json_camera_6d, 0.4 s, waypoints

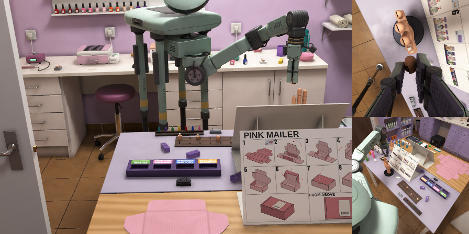R 496 -168 1765, 3 93 38, -37 36 -86, 17. Base. Camera 830, -4 -92 -38
{"arm": {"position": [0.496, -0.168, 1.765], "rotation": [0.929, 0.113, -0.353, -0.369, 0.360, -0.857], "gripper": 0.017}, "base": [0.000, 0.000, 0.000]}

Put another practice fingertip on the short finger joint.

{"arm": {"position": [0.503, -0.157, 1.768], "rotation": [0.932, 0.106, -0.347, -0.361, 0.366, -0.858], "gripper": 0.000}, "base": [0.000, 0.000, 0.000]}
